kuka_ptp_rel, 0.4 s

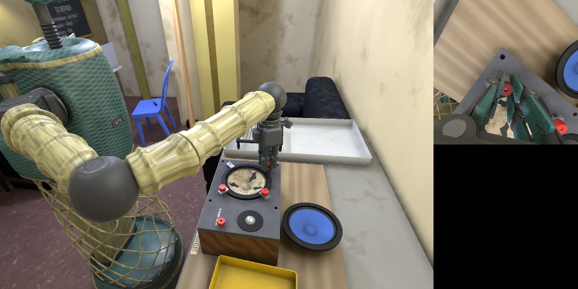R joints 92 28 90 93 -88 -90 39, 780 -11 1035, 0 0 -100, 45 -89 0, 15. Torso joints 700. Base. Camera 854 -664 1551, -30 78 -56, 95 31 -8

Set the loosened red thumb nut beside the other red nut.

PTP_REL {A1 -0.34, A2 -0.20, A3 0.25, A4 -0.28, A5 -0.14, A6 -0.52, A7 -43.22}
GRIP(0.0)
SET_torso({t1 1.9})
